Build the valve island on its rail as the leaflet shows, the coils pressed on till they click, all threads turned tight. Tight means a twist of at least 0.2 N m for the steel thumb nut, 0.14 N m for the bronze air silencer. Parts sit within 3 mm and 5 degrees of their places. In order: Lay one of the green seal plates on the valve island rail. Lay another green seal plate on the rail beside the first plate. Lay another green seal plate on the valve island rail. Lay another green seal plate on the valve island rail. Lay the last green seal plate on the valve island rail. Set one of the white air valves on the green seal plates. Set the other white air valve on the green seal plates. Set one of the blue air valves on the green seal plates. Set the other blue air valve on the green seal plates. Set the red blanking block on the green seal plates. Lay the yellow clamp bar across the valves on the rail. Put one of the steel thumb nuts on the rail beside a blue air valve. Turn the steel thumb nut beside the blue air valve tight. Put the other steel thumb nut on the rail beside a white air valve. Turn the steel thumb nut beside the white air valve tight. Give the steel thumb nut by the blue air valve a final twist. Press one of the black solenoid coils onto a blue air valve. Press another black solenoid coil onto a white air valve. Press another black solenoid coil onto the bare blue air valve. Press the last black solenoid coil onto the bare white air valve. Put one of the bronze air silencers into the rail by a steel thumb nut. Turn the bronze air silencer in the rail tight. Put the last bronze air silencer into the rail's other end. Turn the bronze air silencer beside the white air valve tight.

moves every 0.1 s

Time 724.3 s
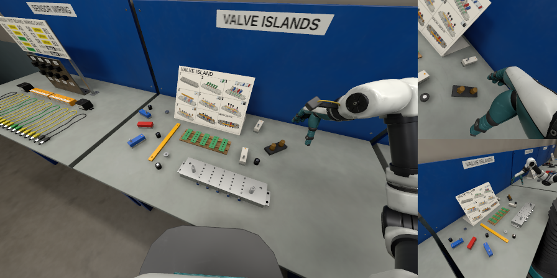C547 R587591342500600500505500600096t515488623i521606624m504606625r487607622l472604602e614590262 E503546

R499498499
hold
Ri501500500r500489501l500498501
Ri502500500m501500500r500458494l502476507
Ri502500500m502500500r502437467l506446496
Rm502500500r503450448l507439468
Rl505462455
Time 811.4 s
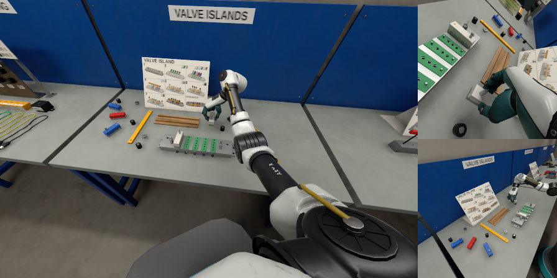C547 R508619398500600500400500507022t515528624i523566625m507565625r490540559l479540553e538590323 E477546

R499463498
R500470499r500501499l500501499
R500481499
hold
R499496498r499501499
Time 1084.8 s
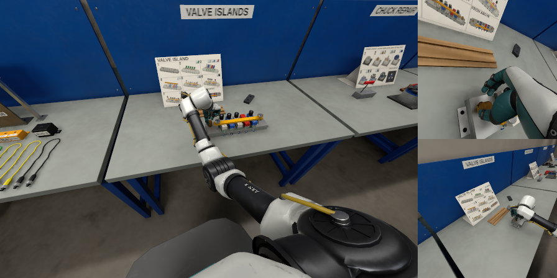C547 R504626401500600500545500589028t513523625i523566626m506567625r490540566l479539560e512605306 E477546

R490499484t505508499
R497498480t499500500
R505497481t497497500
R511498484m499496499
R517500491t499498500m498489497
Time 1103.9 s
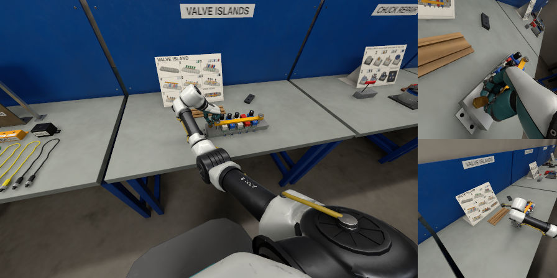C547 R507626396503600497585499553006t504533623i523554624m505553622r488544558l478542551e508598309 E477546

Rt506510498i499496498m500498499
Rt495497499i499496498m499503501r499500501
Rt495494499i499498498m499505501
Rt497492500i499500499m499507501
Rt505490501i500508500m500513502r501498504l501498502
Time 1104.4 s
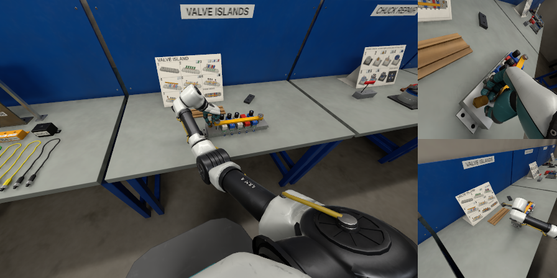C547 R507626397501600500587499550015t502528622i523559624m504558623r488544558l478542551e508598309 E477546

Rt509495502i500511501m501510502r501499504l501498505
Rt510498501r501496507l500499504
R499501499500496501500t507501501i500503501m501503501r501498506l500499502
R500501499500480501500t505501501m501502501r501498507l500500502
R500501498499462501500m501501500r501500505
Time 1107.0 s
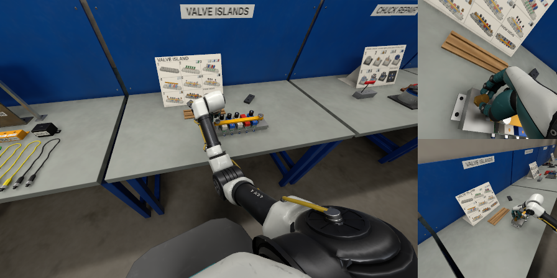C547 R506626396500600500505500600013t514531624i524559625m505559624r490540563l479540556e521613302 E477546

R499498499501528500500t504526490i497487495r500500497l501501498
R500498499501528500500t506528489i497486495m500487494r500500497l500500498
R500498499500529500500t509531487i497485494m499485493l500500498
R500498499500529500500t511534484i497484493m499482491r500501497l500500498
R501498498500528500500t514534484l500501498
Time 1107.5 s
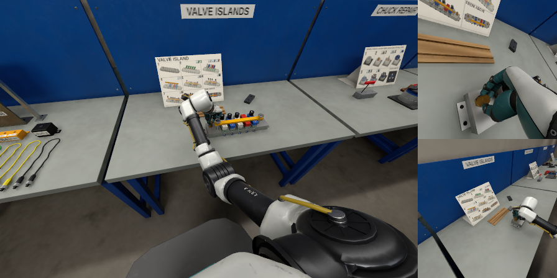C547 R506626396500600500554500584010t507533623i523556625m507560625r490540559l479540553e513608303 E477546

R501498498500529500500r500501498
R500498498500529500500t517533484m495481490r500501498l500501499
R500497498499527499500t519534484i497487494l500501499
R499498496500518500500t522535484i497489495m495481490r500501498
Rt524536483
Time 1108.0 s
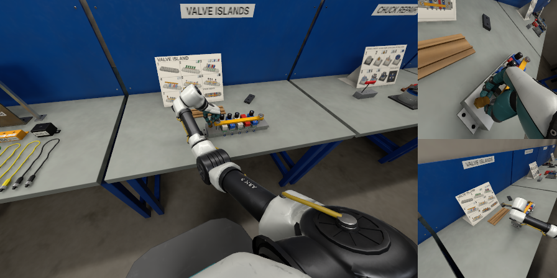C547 R507626396501600499585499552008t503532622i524554623m506557624r490542558l478542551e508598308 E477546

Rt525536482m499485491r500501498
Ri497486493m504493496
Rt516527489i497487494m503495497
Rt503509498i499493498m498497499r500500501
Rt496498500i499498500m497500500
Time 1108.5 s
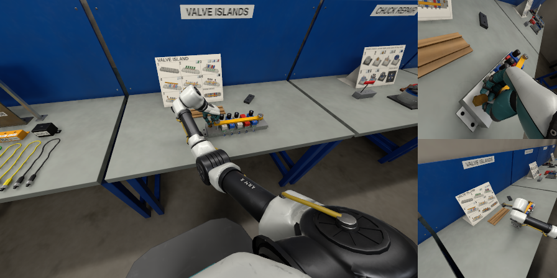C547 R507626396501600500586499551007t508534623i525559625m504554623r490542556l478542551e508599309 E477546

Rt497496500i499501500m496502500
Rt499495499i499503499m497505500
R499499499t505492500i500508499m500512501r500499502l500498504
Rt508494501i500508500m503513502r500497505l500499503
Rt507497502i500505501m504508502r500498508l501498505
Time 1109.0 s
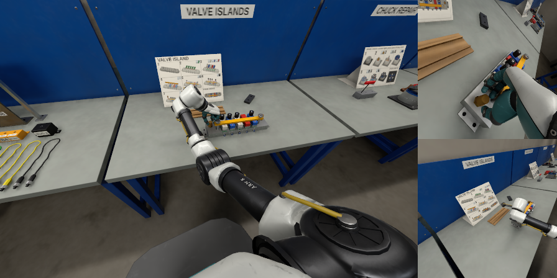C547 R506626396500600500587499550025t509526623i524566625m502565624r490540559l478540554e508598309 E477546

R500499499500497500500t505500501r500500508l501500503
R500500499499482500500t503501501m503500501r500501508l500500503
R500500499499466501500r500501506l500500502
R500500498500458501500r500501504
R500499498501456501500l500500501
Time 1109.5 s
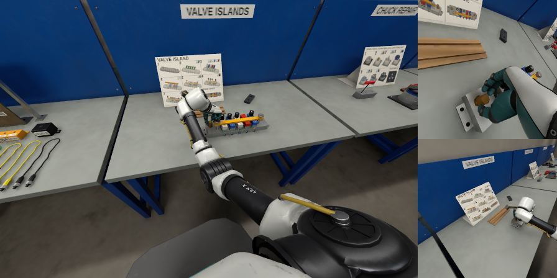C547 R506626396500600500559500581027t515526625i524568625m506568625r490540570l478540558e512607304 E477546

R499498498500457500500l500500501
R499498499500458500500r500500499
R499498499501457501500r500500498
R500498499501460501500l501499501
R500497499500474500500r500500498
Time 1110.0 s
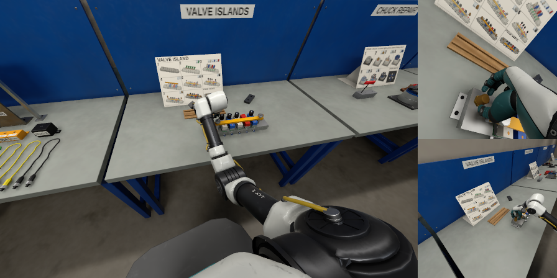C547 R506626396500600500492500600027t515526625i524568625m506568625r490541569l478540559e525614303 E477546

R499498499500490500500r500500498
hold
R499498498r500500498
Rt500506500i500495500m500495500
hold
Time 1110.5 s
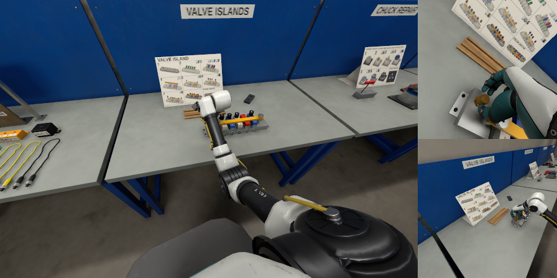C547 R506626396500600500477500597025t515527625i524567626m506567625r490541566l479539560e527614303 E477546

Rt500506500i500494500m500495500
Rt500500499i500494500m500495500
Rt500499500i500494500m500495500
Ri500499500m500497500
Rt502516496i498494498m500495497r500500499l500501499
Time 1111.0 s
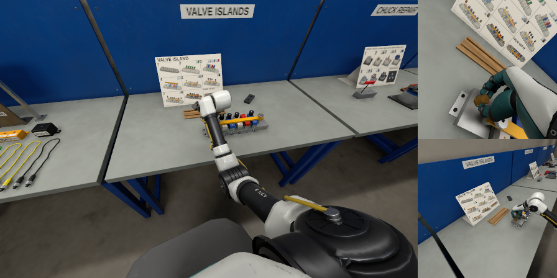C547 R506626396500600500477500597017t515528625i524560626m506560626r490541566l479539560e527613303 E477546

Rt503531489i497488495m499489494r500500497l500500497
R500499498500502500500t505539482i497482492m499484491l501500497
R500498499500512500500t505537482i497482492r500500497l501500497
R500498500500523500500t505537482i496481492m499482491r500500497l501501497
R499498500500528500500m499482491
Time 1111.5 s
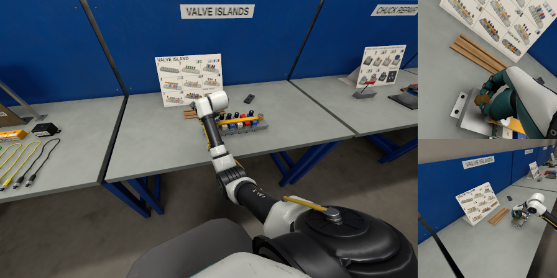C547 R506626396500600500493500600011t513533624i525558625m504559625r490540562l479539556e523613302 E477546

R500498500500529500500t507536482r500500497l500500498
R501498500500529499500m504485493l500500498
R501498500500529499500t511536483m503485492r500501497l500500498
R501498499500529500500
R500498499500529500500t514536482m499482490r500501498l500501498
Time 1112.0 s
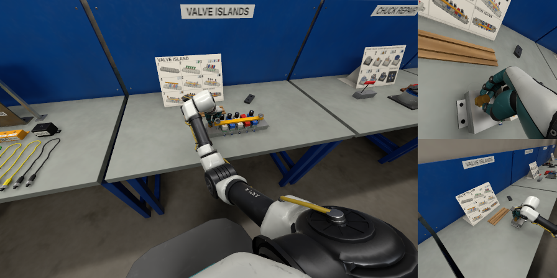C547 R506626396499600500545500590009t506534623i524556625m505560625r490541558l479540553e514609303 E477546

R501498498500529499500
R501498498500529499500t519535483m500481490r499501498
R501497498500530500500t521535483l500501499
R501497497500528500500t523535483m498480490r500501499
R501497496500518500500t526536482i497489494m495480489l500501500
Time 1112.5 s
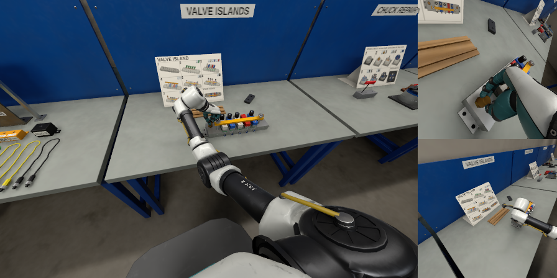C548 R507626396501600500583499556007t501534622i523552624m510559625r489543557l478541551e509600307 E477546

Rt527538481r501501498
R499498495501504501500
hold
R500498496501502502500t527537481i496488494m496479488
hold
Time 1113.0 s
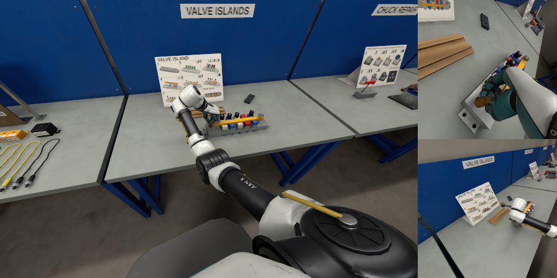C547 R506626396502600500586499552006t502535622i524553624m508559625r489543557l478542551e508598308 E477546

hold
Rt518529489i497490496m498485492r500500499
Rt508510498i499497499m500495498
Rt500499500i500501500m501502500r500500499
Rt500496500i500503500m501504500r500500499
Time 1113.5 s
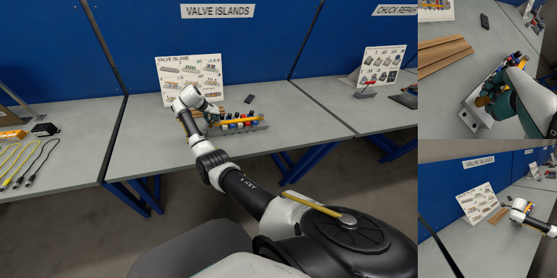C547 R506626396501600500586499551008t502534622i525555624m506560625r489543556l478542551e508598308 E477546

Rt500494500i500504500m501505500r500500501
Rt507488501i500512500m501511500r500498505l501498504
Rt510492501i499514500m500507500r500499505l500499503
Rt510496501i498511500r500499506l501498505
R499497499t506500501i499503501m499499500r500500507l500500503
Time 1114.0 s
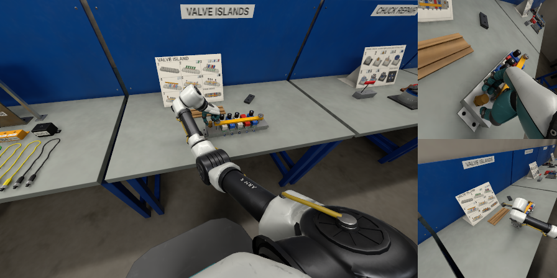C547 R506626396500600500586500550032t511523623i524570625m507570625r490542561l478540555e508598309 E477546

R500486499t503501501r501499506l500500503
R500472499r501499506l500500502
R499457499t501501500r500499502
R499452498t501500500r500499499l501499502
R499456499t501500500r500500498
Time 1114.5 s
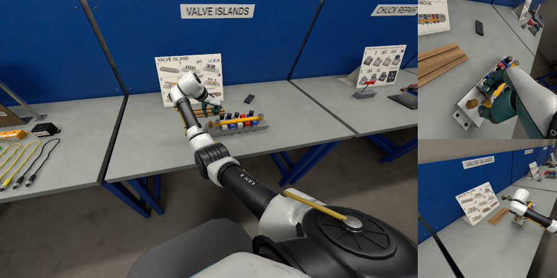C547 R506610396500600500586500550030t514525624i524570626m506569625r490540568l478540558e506593312 E477546

R499467499r500500498
R500481499
hold
hold
hold
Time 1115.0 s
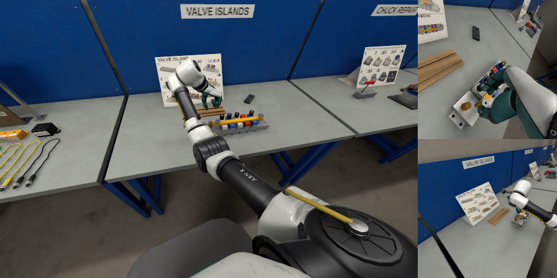C547 R506602396500600500586500550030t515524624i524570626m506569625r490540566l479539559e506588314 E477546

hold
hold
hold
hold
hold
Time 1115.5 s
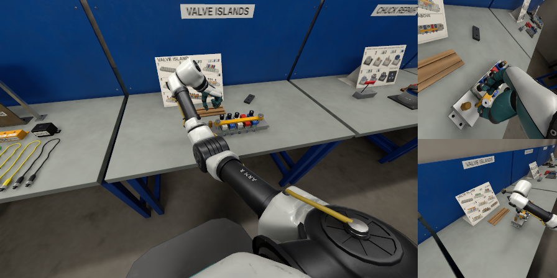C547 R506602396500600500586500550030t515524624i524570626m506569625r490540566l479539559e506588314 E477546

hold
hold
R499498498
done
